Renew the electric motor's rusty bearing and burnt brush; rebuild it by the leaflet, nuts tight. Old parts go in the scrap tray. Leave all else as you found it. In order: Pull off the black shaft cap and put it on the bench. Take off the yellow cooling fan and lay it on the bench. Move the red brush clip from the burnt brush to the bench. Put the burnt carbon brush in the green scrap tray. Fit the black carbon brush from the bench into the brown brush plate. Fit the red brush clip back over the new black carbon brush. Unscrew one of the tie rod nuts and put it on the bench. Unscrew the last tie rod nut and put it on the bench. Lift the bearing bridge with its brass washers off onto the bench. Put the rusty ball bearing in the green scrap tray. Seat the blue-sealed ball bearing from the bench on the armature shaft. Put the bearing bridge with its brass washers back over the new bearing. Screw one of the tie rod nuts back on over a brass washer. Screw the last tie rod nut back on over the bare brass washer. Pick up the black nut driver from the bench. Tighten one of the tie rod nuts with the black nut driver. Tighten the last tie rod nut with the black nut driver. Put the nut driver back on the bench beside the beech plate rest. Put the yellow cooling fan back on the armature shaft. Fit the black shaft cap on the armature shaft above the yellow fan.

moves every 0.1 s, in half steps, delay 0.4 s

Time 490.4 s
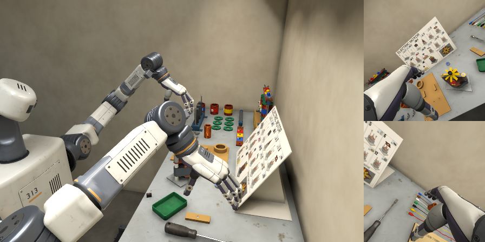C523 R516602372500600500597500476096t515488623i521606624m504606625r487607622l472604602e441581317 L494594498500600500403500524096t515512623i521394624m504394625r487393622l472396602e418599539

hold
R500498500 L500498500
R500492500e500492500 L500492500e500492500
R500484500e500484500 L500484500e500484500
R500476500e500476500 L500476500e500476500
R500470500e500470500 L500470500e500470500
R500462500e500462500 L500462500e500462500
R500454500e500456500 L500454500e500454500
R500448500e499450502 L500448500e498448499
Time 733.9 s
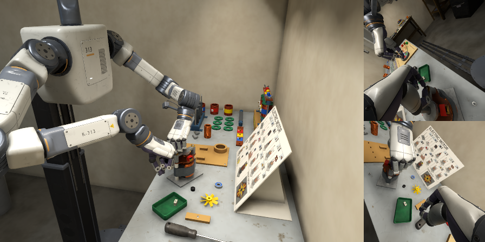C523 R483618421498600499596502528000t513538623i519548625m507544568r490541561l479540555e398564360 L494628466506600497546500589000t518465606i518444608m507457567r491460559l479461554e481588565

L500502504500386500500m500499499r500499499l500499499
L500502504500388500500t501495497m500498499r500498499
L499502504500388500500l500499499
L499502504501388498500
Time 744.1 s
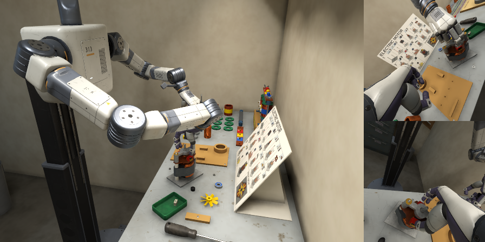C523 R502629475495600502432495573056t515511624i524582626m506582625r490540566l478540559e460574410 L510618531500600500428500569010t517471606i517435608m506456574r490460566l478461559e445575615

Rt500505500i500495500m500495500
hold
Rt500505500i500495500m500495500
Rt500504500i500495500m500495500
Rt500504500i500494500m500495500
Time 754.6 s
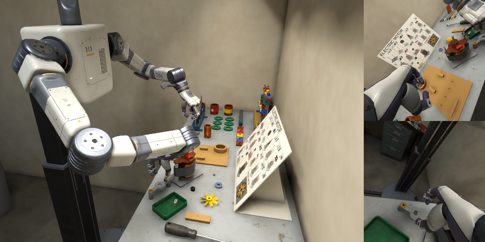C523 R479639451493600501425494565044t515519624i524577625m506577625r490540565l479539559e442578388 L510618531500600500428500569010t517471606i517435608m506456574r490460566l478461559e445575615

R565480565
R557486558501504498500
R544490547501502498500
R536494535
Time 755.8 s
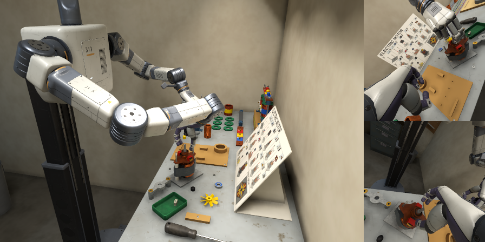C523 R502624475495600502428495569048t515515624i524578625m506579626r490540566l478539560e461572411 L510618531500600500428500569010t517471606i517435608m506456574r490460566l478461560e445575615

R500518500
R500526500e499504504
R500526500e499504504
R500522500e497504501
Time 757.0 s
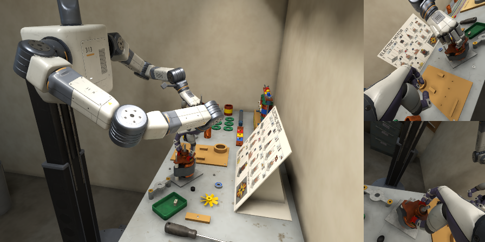C523 R502630475495600502428495569048t515515624i524578625m506579626r490540566l478539560e461574413 L510618531500600500428500569010t517471606i517435608m506456574r490460566l478461559e445575615

Ri500496500
Rt500503500i500496500m500496500
Rt500504500i500496500m500496500
Ri500496500m500496500
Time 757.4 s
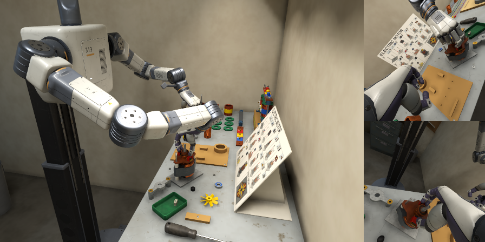C523 R502630475495600502428495569037t515520624i524572625m506572625r490540566l478539560e461574413 L510618531500600500428500569010t517471606i517435608m506456574r490460566l478461560e445575615

Rt500504500i500496500m500496500
Rt500504500i500498500m501500500
Rt500507499i499497499m500497499r500500499l500500499
Rt502522494i498490497m500490496r500500497l501500498
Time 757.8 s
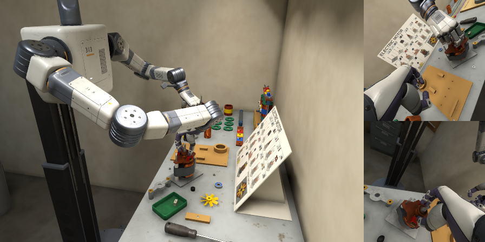C523 R502630475495600502428495569029t515524624i524567625m506567625r490540566l478539560e461574413 L510618531500600500428500569010t517471606i517435608m506456574r490460566l478461559e445575615

Rt504535486i498483494m499483492l501500497
Rt505538483i498481493m499481491r500500497
Rt504531488i498483494m499483493r500500497l501501497
Rt503526491i498485496m499486495r500500497
Rr500500497l501500498
Rr500500497l500500498
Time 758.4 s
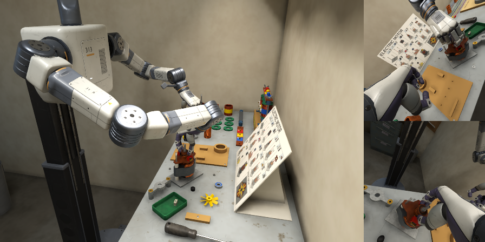C523 R502630475495600502428495569024t515527624i524566625m507565625r490540564l479539558e461574413 L510618531500600500428500569010t517471606i517435608m506456574r490460566l478461559e445575615

hold
Ri497485495r500501497l500500498
R500498500
R498496499t504527490l500501498
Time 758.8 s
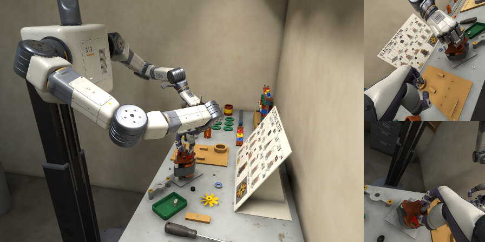C523 R502630475495600502428495569024t515527624i525566625m506565625r490540560l479539555e461574413 L510618531500600500428500569010t517471606i517435608m506456574r490460566l478461559e445575615

R500492500
R500490500t504529490i498484495m499485494r499501499
R500488500t504532487i497482494m499483493l500501499
R500484500t505536484i497480492m500482491r499501499
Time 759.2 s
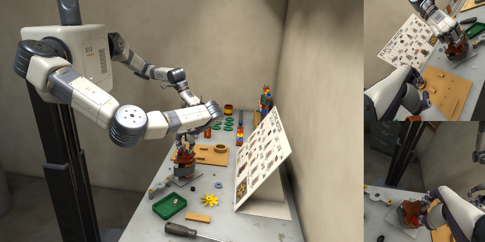C523 R502630475495600502428495569024t515527624i524566625m506565625r490541557l479540552e461574412 L510618531500600500428500569010t517471606i517435608m506456574r490460566l478461559e445575615

R500484500t505537483i496478491r500502499
R499482502
R497484501
R498484499
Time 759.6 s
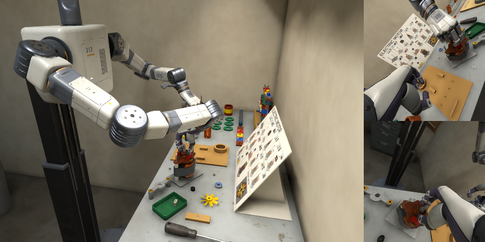C523 R502629474495600502428495569022t515528624i524566626m505563625r490542556l478541551e461574412 L510618531500600500428500569010t517471606i517435608m506456574r490460566l478461559e445575615

R498482499
R500482500
R500480500
R500478500
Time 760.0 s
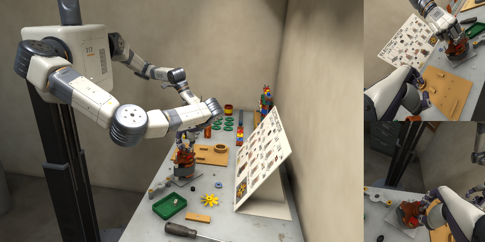C523 R502627475495600502428495569022t515528624i524566625m507563625r490543556l478541551e461573412 L510618531500600500428500569010t517471606i517435608m506456574r490460566l478461559e445575615

R500472500
R498476499
R500482500
R500488500
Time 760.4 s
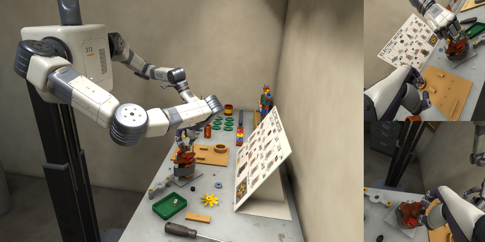C523 R503623475495600502428495569022t514528624i524566625m507563625r490543556l478541551e462572411 L510618531500600500428500569010t517471606i517435608m506456574r490460566l478461559e445575615

R500490500t506530488i498481493m498486493l500501500
Rt505525491i498484495m498488495
hold
Rm500491496
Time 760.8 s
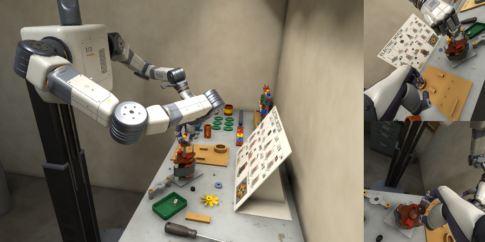C523 R503619475495600502428495569022t514528624i524566625m507563625r490543556l478541551e462570410 L510618531500600500428500569010t517471606i517435608m506456574r490460566l478461559e445575615

hold
R500498500500502500500t503523492m500492496
R499488497t502520494i497485495m500494497
R499480491500504500500t502517495i497486496m500495498
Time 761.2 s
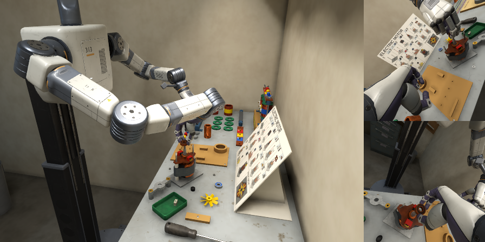C523 R502618475495600502428495569021t516528624i525567626m505561624r490543556l478542551e462570410 L510618531500600500428500569010t517471606i517435608m506456574r490460566l478461559e445575615

R492482469500514500500t502516495i498487496m500496498
R485490443500526500500t502515496m501497499
R479498421500540500500i498488497e444506406
R476498412500552500500t501514497i498489497m500498499
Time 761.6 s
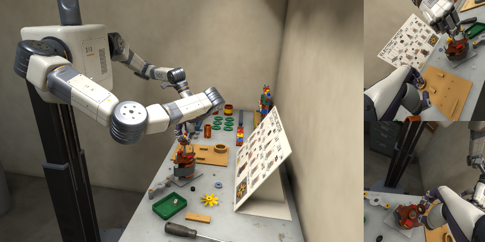C523 R502616474495600502429495570022t516527624i524567626m505561624r490543556l478542551e462570409 L510618531500600500428500569010t517471606i517435608m506456574r490460566l478461559e445575615

R474500411498560499500t501514497
R475500414498564499500t501513497
R476502416498566499500t502515496i498488497m500497499
R476508416500568500500t502517495i498487496m501496498
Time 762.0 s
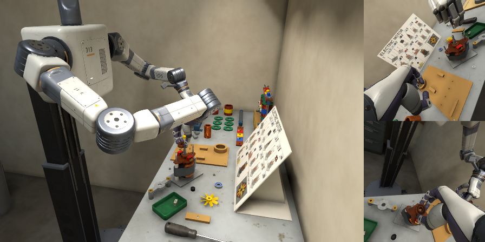C523 R499615460496600503449496586023t516527624i524567626m506562625r490543556l478542551e452571392 L510618531500600500428500569010t517471606i517435608m506456574r490460566l478461559e445575615

R476528416500568500500t502519494m500495498
R477548419500564500500m500495498
R479574430497558501500t502515496i497488497m500496499
R484590447498548499500t502512497i497489497m500497499e432506481
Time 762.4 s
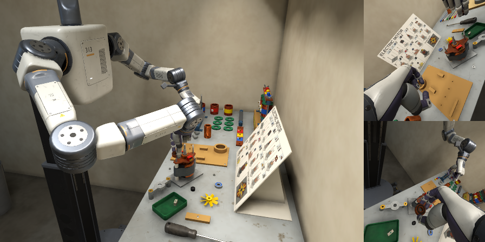C523 R494616443498600503493497600023t516527624i525567626m506562625r490543556l478542551e432571374 L510618531500600500428500569010t517471606i517435608m506456574r490460566l478461559e445575615

R487596467498534499500e455514494
R493588480498524499500t502515496i498487496m500496498e473520505
R497574492500516500500t502517495i498486496e486522510
R498560495500512500500t502518495m500495498
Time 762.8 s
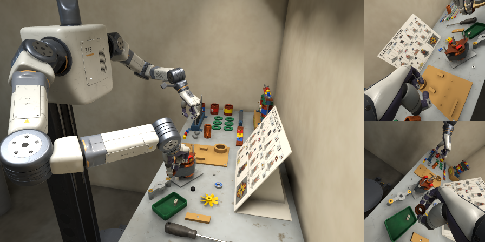C523 R490629428499600503534498594023t515527624i524567626m506562625r490543556l478542551e414572366 L509618531500600500428500569010t517471606i517435608m506456574r490460566l478461560e445575615

R499544497500508500500
R498530499t502512497i498489497m501498499
R500516500
hold
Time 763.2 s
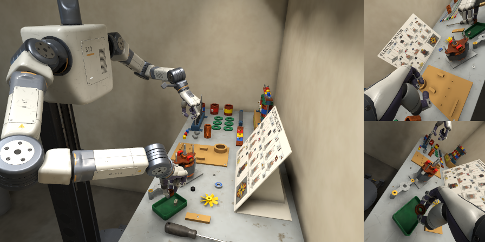C523 R489645425499600503546498589022t515527624i524567626m505562625r490543556l478542551e410576368 L510618531500600500428500569010t517471606i517435608m506456574r490460566l478461559e445575615

hold
hold
R500500500
R502506501
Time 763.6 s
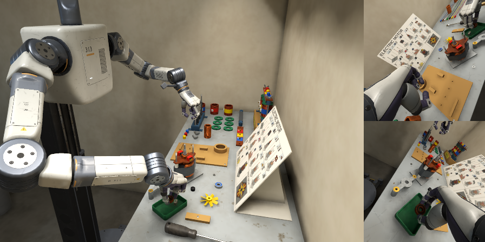C523 R488649425499600503548498588023t516527624i524567626m506562625r490543556l478542551e410577369 L510618531500600500428500569010t517471606i517435608m506456574r490460566l478461559e445575615

R504510500
R502512501
R502512501
R500512500
R500512500
R498512499
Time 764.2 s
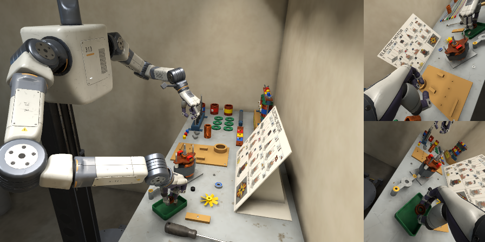C523 R489651425499600503548498588023t516527624i524567626m506562625r490543556l478542551e410578369 L510618531500600500428500569010t517471606i517435608m506456574r490460566l478461559e445575615

R500512500
R500512500
R500512500
R500512500
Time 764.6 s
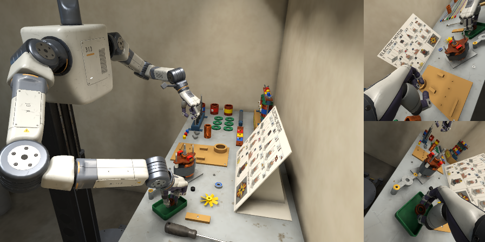C523 R489653426499600503548498588023t516527624i524567626m506562625r490543556l478542551e410579370 L510618531500600500428500569010t517471606i517435608m506456574r490460566l478461560e445575615

R500510500
R500510500
R500508500
R500506500
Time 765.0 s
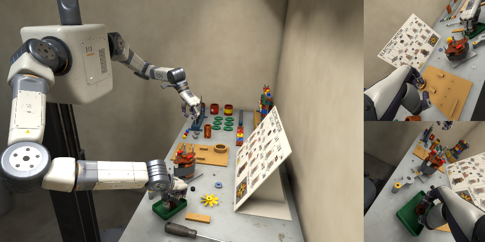C523 R489656425499600503548498588023t516527624i524567626m506562625r490543556l478542551e410580371 L510618531500600500428500569010t517471606i517435608m506456574r490460566l478461559e445575615

hold
Rt500512497m500499500
hold
hold
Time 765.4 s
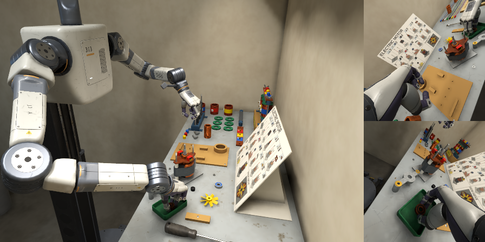C523 R489657425499600503548498588023t516527624i524567626m506562625r490543556l478542551e411581371 L510618531500600500428500569010t517471606i517435608m506456574r490460566l478461559e445575615

R500502500
R500504500t502509498i499492498
Rt501503499i499497499m500499499
Rt500499500i500501500m500501500
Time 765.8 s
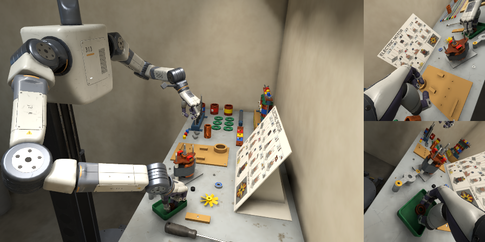C523 R489658425499600503548498588023t514527624i524567626m506563625r490543556l478542551e411581372 L510618531500600500428500569010t517471606i517435608m506456574r490460566l478461559e445575615

Rt500497500i500503500m500503500
Rt500495500i500505500m500505500
Rt501492500i500507500m500510500r500498504l501498503
Rt501491501i499504500m500508500r500499503l501497505
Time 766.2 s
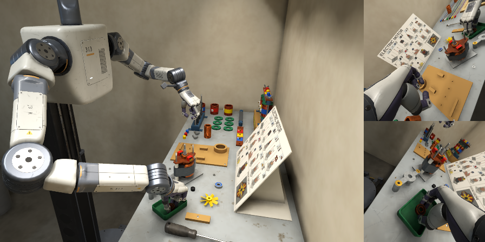C523 R489658425499600503548498588024t514527624i524567626m506563625r490543556l478542551e411581372 L510618531500600500428500569010t517471606i517435608m506456574r490460566l478461559e445575615

Ri499504500m500504500r500498507l501497505
R500502500t501495501r500499504l500499505
Rt501496500r500500504
Rr500500502l500500503
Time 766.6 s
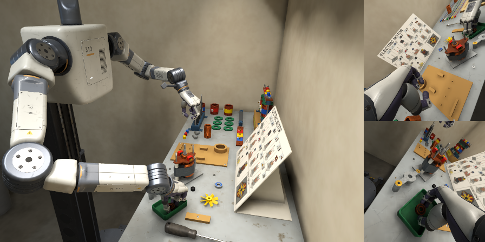C523 R489658425499600502548498588035t515522624i524572626m506571625r490542558l478541552e411581372 L510618531500600500428500569010t517471606i517435608m506456574r490460566l478461559e445575615

Rr500500502
R500502500t500499500
R500490500i501502500r500499501
R502478501t500501500r500499501
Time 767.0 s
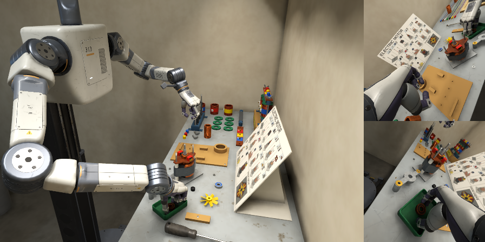C523 R489658425499600502548498588041t515518624i523573625m506573625r490541563l478539558e411581372 L510618531500600500428500569010t517471606i517435608m506456574r490460566l478461559e445575615

R503464499t500503500i501500500r500499501
R502458501i500498500
R502462501t499503500
R502472501
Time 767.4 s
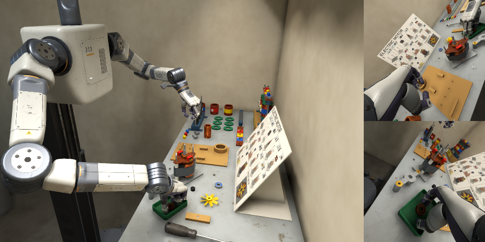C523 R489656425499600503548498588043t515517624i524575625m506573625r490540565l478539559e410581371 L510618531500600500428500569010t517471606i517435608m506456574r490460566l478461559e445575615

R500486500
hold
hold
hold
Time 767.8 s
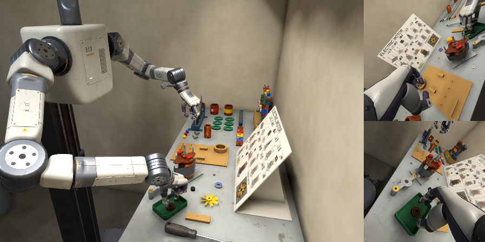C523 R489649425499600502548498588039t515520624i524573625m506573625r490540566l478539559e410578369 L510618531500600500428500569010t517471606i517435608m506456574r490460566l478461560e445575615

Rt500497501i499505501m500496498
Rt500487502i497516502m499483487
Rt500476500i495526500m499472467
Rt500473498i494526497m500477458
Rt501480497i494516496m501489465
hold
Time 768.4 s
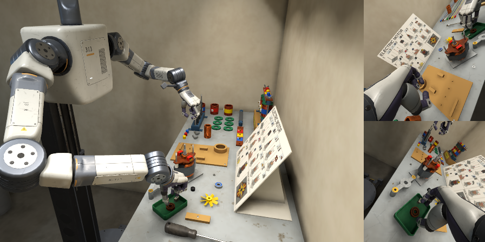C523 R489648425499600503548498588040t515519625i523576626m506571624r490540566l478539559e410577369 L510618531500600500428500569010t517471606i517435608m506456574r490460566l478461560e445575615

Ri498502499m501500493
hold
hold
hold
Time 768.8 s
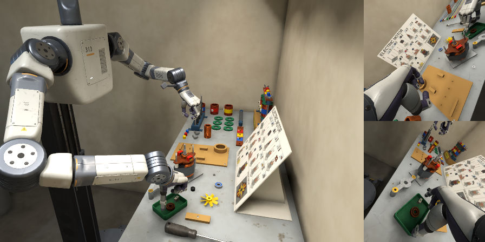C523 R489648425499600503548498588069t515490624i516604624m506544578r490540566l478539559e410577369 L510618531500600500428500569010t517471606i517435608m506456574r490460566l478461559e445575615

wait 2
R504488501t500510501i500490502
R511480506t500516500i500481497
R531482520499500497500t500515498i500483496
R554494538t499512492i500486486
R576502553496500499500t500512485i501489486
